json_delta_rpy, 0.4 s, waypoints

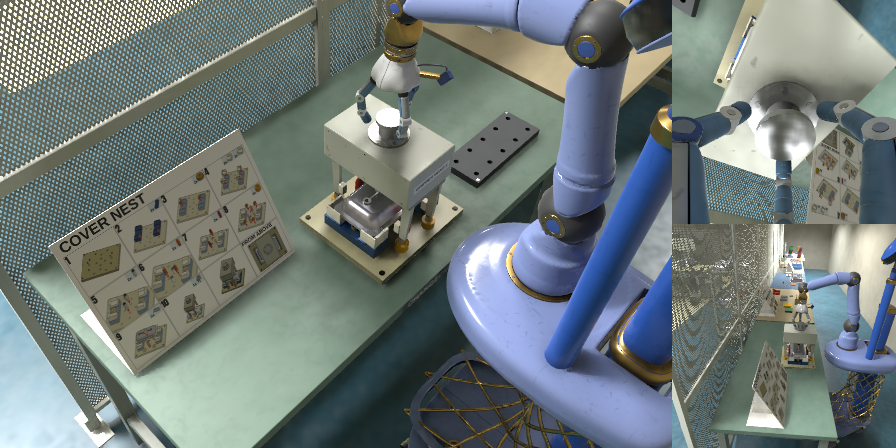R 434 57 293, 0 7 -100, -4 100 7, 72, tips 0 -44 146, 38 22 146, -38 22 147. Base. Camera -176 843 1146, 45 -47 -76, -72 -70 0

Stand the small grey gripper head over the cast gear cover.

{"arm": {"position": {"x": -22.8, "y": -3.7, "z": 45.1}, "grip": 0.51, "thumb": {"thumb_x": 0.0, "thumb_y": -0.4, "thumb_z": 0.0}, "index": {"index_x": 0.2, "index_y": 0.0, "index_z": -0.1}, "middle": {"middle_x": -0.5, "middle_y": 0.0, "middle_z": -0.6}}, "base": {"forward": 0.0, "left": 0.1, "turn_left": 0.0}}
